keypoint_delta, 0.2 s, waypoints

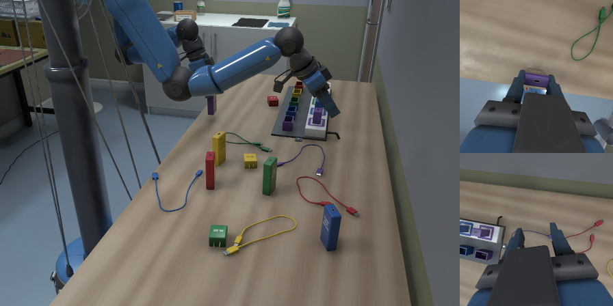R 277 442 1084, 57 82 5, 9 0 -100, 55. L -67 521 1423, 33 94 -9, -24 0 -97, 45. Base. Camera 1478, 0 48 88, 100 0 0

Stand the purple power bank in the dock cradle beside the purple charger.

R500501500501499500501499500 L537483486503499510498499492 B500500500
